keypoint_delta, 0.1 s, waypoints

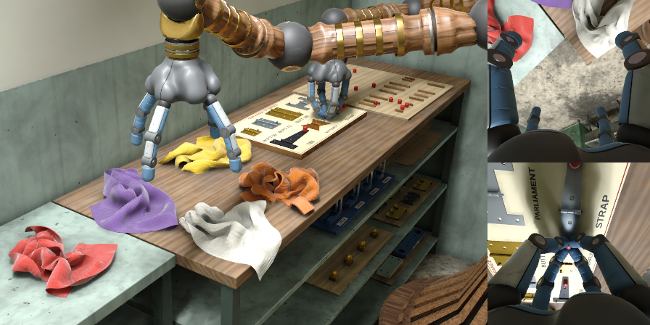R 276 703 1874, 0 100 0, 24 0 -97, 7, tips 0 -14 178, 13 0 178, 0 13 178, -13 0 178. L -99 487 1080, 0 100 0, 49 0 87, 195, tips 0 110 179, 110 0 179, 0 -110 179, -110 0 179. Base. Camera 746, 1 43 90, 100 -2 0

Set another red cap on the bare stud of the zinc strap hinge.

R500505500501499493498499506t500502499i496501498m500496498r504500498 L500500500500500500500499500 B500500500
